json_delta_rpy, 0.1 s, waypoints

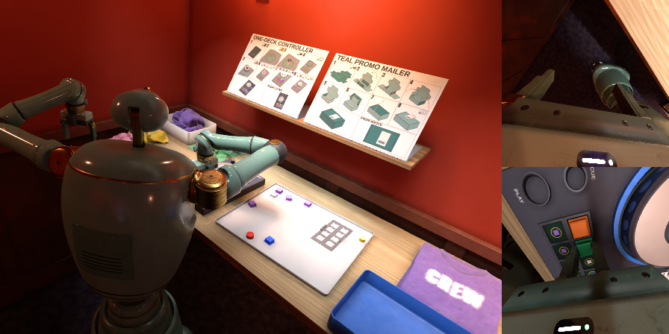R 414 -125 59, 0 1 -100, 84 -55 0, 25. L 366 399 199, 0 1 -100, 0 -100 -1, 110. Base. Camera -717 -453 826, 87 10 -49, 18 -98 11

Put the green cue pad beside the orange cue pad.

{"right": {"position": {"x": -0.1, "y": 0.3, "z": -0.2}, "rotation": {"roll": -0.2, "pitch": -0.3, "yaw": 0.5}, "grip": 0.36}, "left": {"position": {"x": 0.1, "y": -0.2, "z": 0.0}, "rotation": {"roll": -0.3, "pitch": -0.1, "yaw": 0.0}}, "base": {"forward": 0.1, "left": 0.0, "turn_left": 0.1}}
